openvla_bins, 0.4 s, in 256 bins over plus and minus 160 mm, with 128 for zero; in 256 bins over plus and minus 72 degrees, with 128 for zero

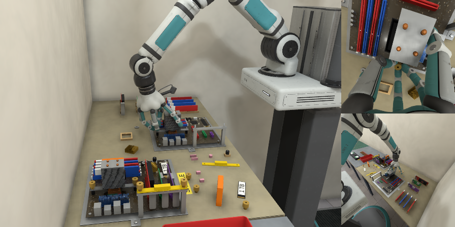R -54 47 1152, 19 85 49, -46 52 -72, 12, tips 0 -15 147, 89 -29 145, 8 11 146, -8 11 146, -89 -29 145. Base. Camera 1332, 1 -93 -38

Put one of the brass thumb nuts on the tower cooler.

128 128 128 128 128 128 0 128 127 129 128 128 128 129 128 128 127 130 129 128 128 128 128 128 128
